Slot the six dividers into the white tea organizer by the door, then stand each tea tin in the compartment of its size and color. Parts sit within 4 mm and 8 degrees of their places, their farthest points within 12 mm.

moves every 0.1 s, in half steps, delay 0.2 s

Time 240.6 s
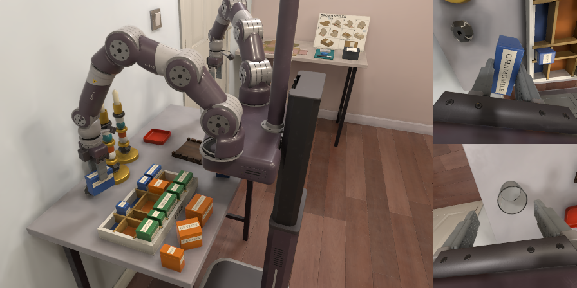C532 R499647641500600500464500407094e517549587 L405667464499600500583500444037e444550456

L577512500501474497500
L545520499501484497500
L520516499
L506506499500498500500
hold
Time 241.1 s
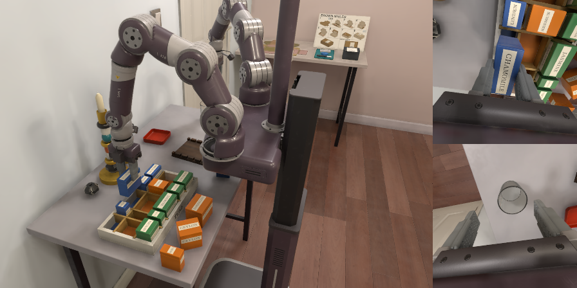C532 R499647641500600500464500407094e517549587 L425670464501600500594499466037e449548457

hold
hold
L503498496
L502498495
hold
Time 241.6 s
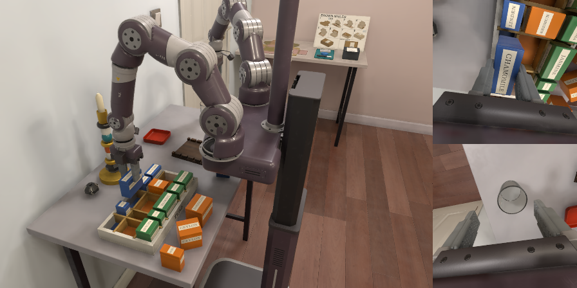C532 R499647641500600500464500407094e517549587 L425670464501600500594499466037e449548457

hold
hold
Re500502500 L503520496e480514506
L501542497
L499556498
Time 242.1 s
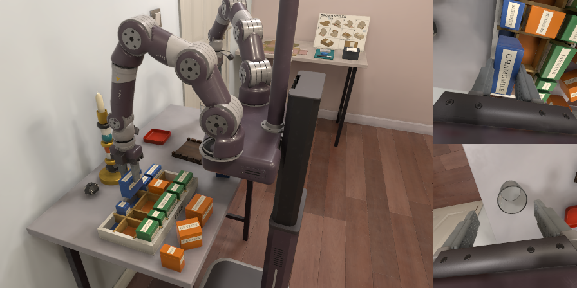C532 R499647641500600500464500407094e517549587 L426672464501600500594499466037e448549458

L499560498
L501552497
L503542496
L503534496
L501528497
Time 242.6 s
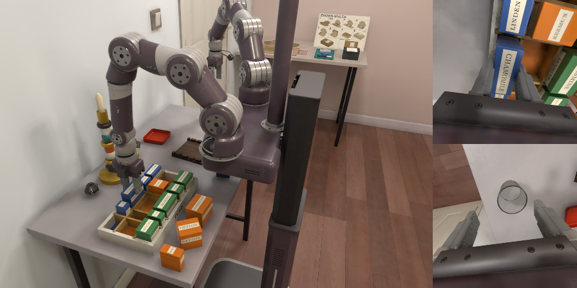C532 R499647641500600500464500407094e517549587 L425686464501600499594499466037e440561460

L502518499
L502506499498500501500
hold
hold
hold
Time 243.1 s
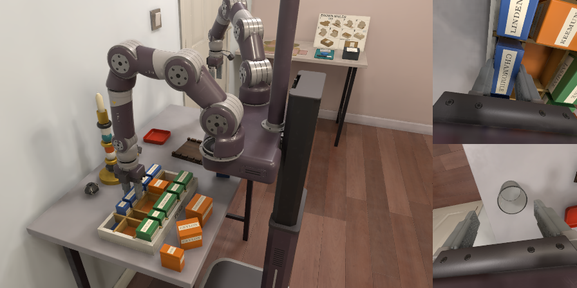C532 R500647641500600500464500407094e517550587 L425690464500600499594499466037e439564460

L501500497
hold
hold
hold
L501498497
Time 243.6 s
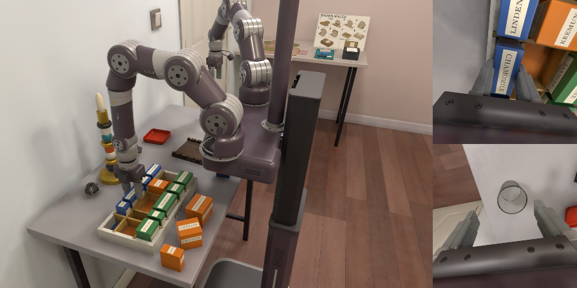C532 R499647641500600500464500407094e517550587 L425690464500600499594499466037e439564460

hold
hold
hold
L501498497500500500510
L501500497500500500508
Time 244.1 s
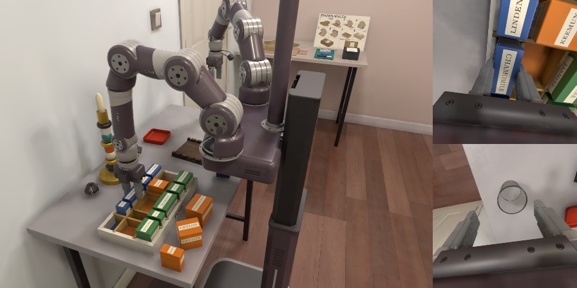C532 R499647641500600500464500407094e517550587 L425690464500600499594499466037e439564461

hold
L501490497
L502474499
L514452506502496499500
L535432515502490499500
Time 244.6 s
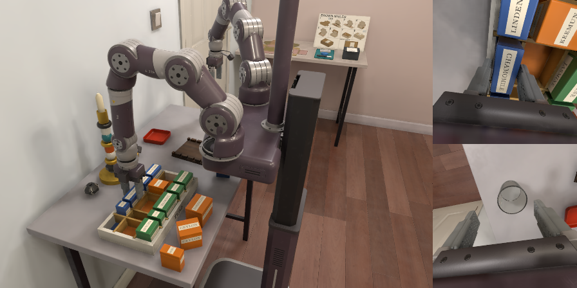C532 R499647641500600500464500407094e517549587 L425687464500600499594499466045e440562460

L543442520502486499500
L539470518502488499500
L526492511500492500500
hold
hold
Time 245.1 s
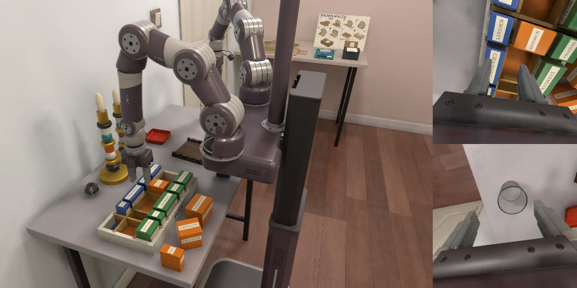C532 R500647641500600500464500407094e517550587 L434677468500600499597500474045e448552463

hold
L504498498
B496497500
B486491500
B472482500
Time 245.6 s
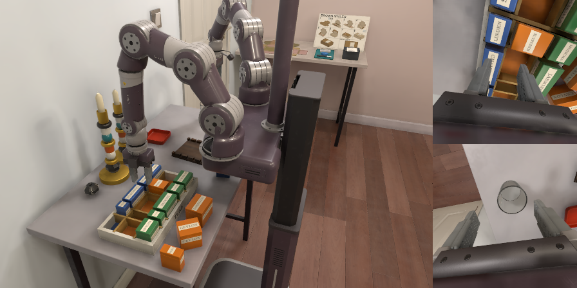C532 R499647641500600500464500407094e518549587 L434677469501600499597499475045e448551463

B460475501
B454471501
B452470501
B457473500
B466479500
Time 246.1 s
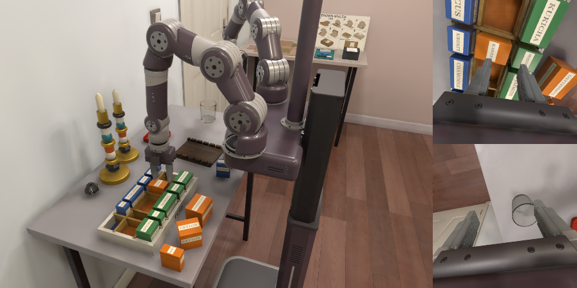C532 R524647645499600500464500407094e541549591 L458676473500600499597500475045e472551468

B480487500
hold
hold
hold
hold
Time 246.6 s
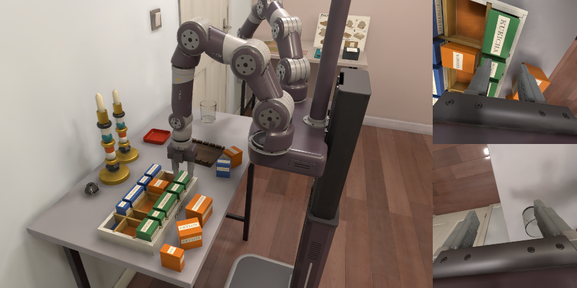C532 R534647647499600500464500407094e551549593 L469677475500600499597500475045e482552470

hold
hold
hold
hold
hold
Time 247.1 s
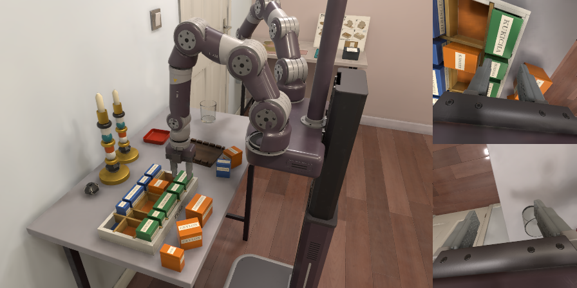C532 R534647648499600500464500407094e551549594 L469677476500600499597500475045e482551470

L508500485500502500500
L523498470500506500535
L540498443500512500500
L553500420502516499500e496494446
L561504409502516499500
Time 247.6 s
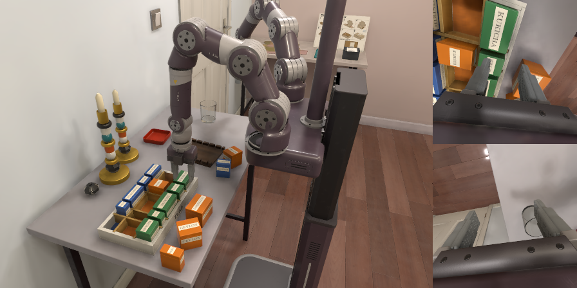C532 R533647648500600500464500407094e551549594 L472677470501600499596499470079e483551466

L557510411500516500500
L542522435498512501500
R502498499 L525526462498508501500
L511520483
hold
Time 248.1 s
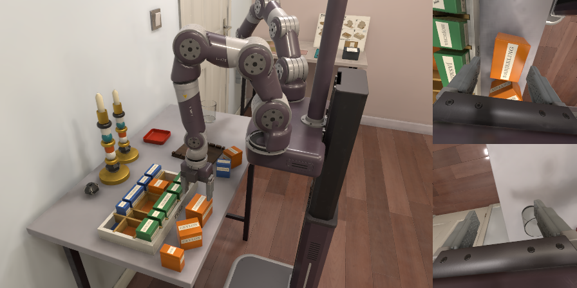C532 R534647647500600500464500407094e551549594 L484681452500600501591500459080e482554451

hold
hold
hold
hold
hold
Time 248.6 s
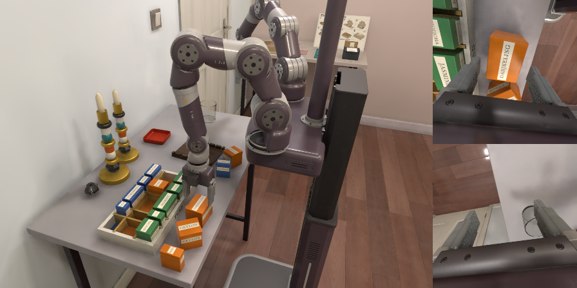C532 R533647648500600500464500407094e551549594 L485682451500600500591500459080e481555451

L499500498
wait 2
L502498499
hold
L501504497
L501516497
L502524499
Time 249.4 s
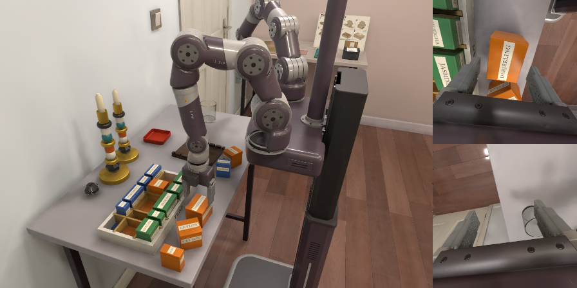C532 R533647648500600500464500407094e551549594 L484682451500600500591500459080e481555451

L502528499
L501524497
hold
L504502498500500500500
L504498498
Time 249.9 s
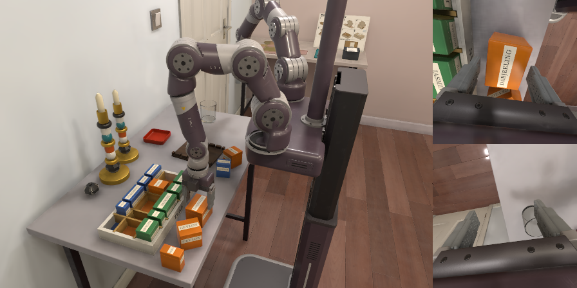C532 R533647648500600500464500407094e551549594 L484688451501600500591499459080e478561451

hold
hold
L501500497500500500460
L501500497500500500460
L501498497502500499460
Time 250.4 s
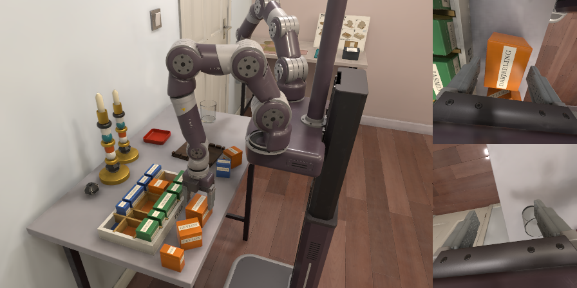C532 R533647648500600500464500407094e551549594 L484688451501600500591499459076e478561451

L502498499502500499490
L502500499500500500490
L501500497500500500490
hold
hold
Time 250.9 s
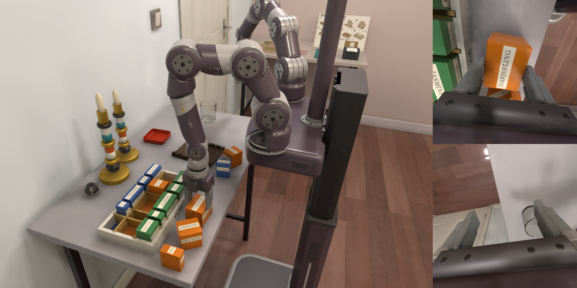C532 R534647648500600500464500407094e551549594 L484688451501600500591499459064e478561451

hold
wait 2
L502482499
L499460498
L487430500
L470410502500498500500
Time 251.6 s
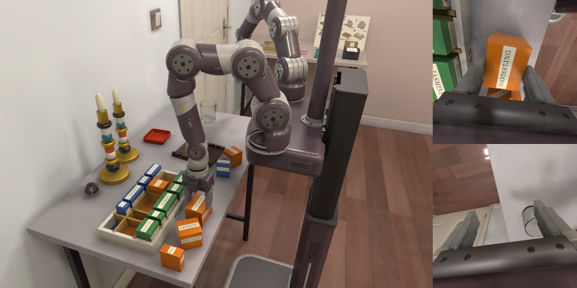C532 R533647648500600500464500407094e551549594 L484686451501600500591499459064e480557451

L432408509500496500500
L399420515500494500500
L378448522502494499500
L373478520500494500500
L374494519501496502500
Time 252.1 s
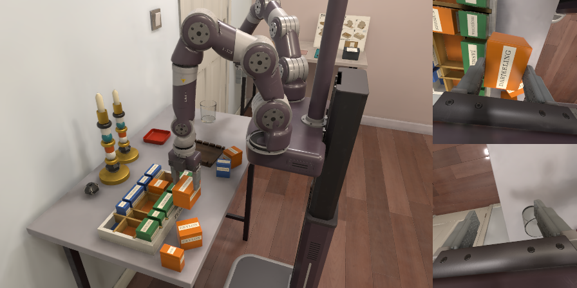C532 R534647648500600500464500407094e551549594 L468665454501600500592499462064e487542453

L387500517501496502500
L420510511502496504500
L454518506
L480514501
hold
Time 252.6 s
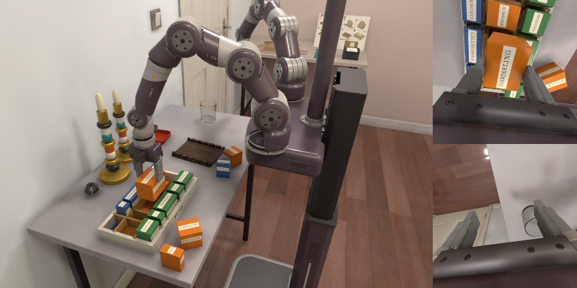C532 R533647648500600500464500407094e551549594 L441666459502600501594499465064e477550455

L501500497500500500500
hold
hold
L501516497
L501534497
